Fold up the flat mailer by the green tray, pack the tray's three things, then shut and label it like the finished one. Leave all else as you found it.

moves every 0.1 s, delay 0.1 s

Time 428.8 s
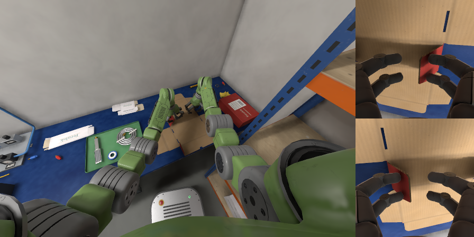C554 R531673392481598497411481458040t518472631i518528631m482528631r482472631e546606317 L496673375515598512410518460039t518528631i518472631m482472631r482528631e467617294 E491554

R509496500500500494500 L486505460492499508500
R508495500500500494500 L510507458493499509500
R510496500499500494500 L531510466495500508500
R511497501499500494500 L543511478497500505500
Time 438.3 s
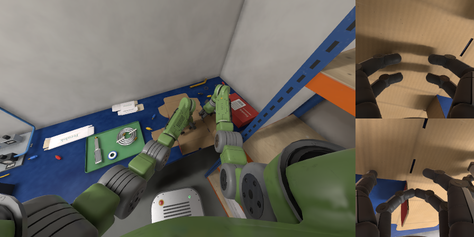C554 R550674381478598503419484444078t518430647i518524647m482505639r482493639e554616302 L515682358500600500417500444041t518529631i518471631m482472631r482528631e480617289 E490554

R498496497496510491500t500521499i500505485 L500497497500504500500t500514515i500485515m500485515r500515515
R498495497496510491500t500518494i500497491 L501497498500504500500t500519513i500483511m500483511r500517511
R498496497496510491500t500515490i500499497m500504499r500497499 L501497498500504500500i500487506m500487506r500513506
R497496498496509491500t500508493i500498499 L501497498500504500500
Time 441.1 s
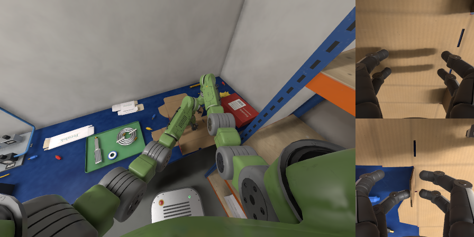C554 R547670392502600495406500467059t518439646i518514637m482514637r482486637e547604317 L518677356500600500405500467090t518553646i518447647m482447647r482552647e481617288 E490554

Rt500494500i500502504m500490499r500510499
Ri500504504m500489497r500511497
Rt500494500i500505504m500488496r500512496
Ri500505504m500488495r500512495
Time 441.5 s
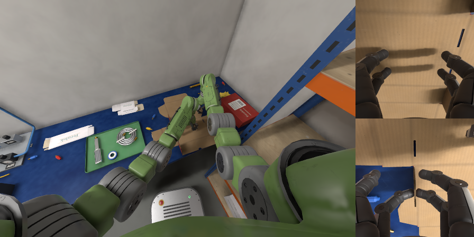C554 R547670392502600495406500467067t518432647i518515642m482507639r482493639e547604317 L518677356500600500405500467090t518553646i518447647m482447647r482552647e481617288 E490554

Rt500497500i500505503
hold
L500503499
L500510499
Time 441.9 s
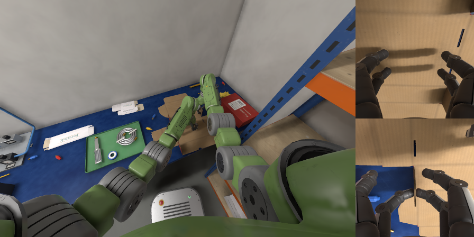C554 R547670392502600495406500467077t518428647i518521646m482507640r482493640e547604317 L518678356500600500405500467090t518553646i518447647m482447647r482552647e481617288 E490554

L500512499
L500508499
R498500499 L500503499
R497500500500498500500 L499502498500498500500
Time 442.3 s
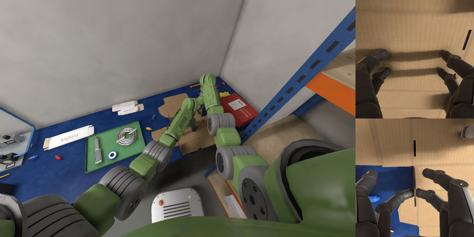C554 R547670392502600495406500467078t518428647i518521646m482507640r482493640e547604317 L519681356500600500405500467090t518553646i518447647m482447647r482553647e481617288 E490554

R496500501500497500500 L499502498500497500500
R496500502500497500500 L499502499500497500500
R495500502500497500500 L499502498500497500500
R495500502500497500500 L498502498499497500500
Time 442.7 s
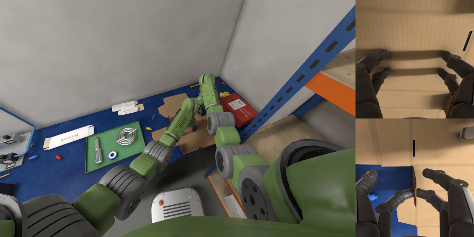C554 R546670393502600495407500464078t518428647i518521646m482507640r482493640e546603319 L519682357500600500407500464090t518553646i518447647m482447647r482553647e481617289 E490554

R495500502500497500500 L498502498499497500500
R495500502500497500500 L499502498500497500500
R495499501 L499503497r500501500
R497499500500499500500 L499505497r500501499
